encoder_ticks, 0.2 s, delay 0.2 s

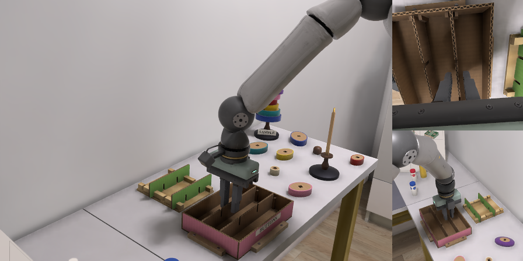R joints -4 48 29 100 -32 41 -40, 522 231 40, 0 0 -100, 100 0 0, 20. Torso joints 511. Camera 16 963 599, 59 -70 -39, -76 -65 3
1998,2589,2376,3183,1680,2517,1597,20,511

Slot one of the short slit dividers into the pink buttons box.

2024,2569,2408,3099,1717,2619,1537,20,511
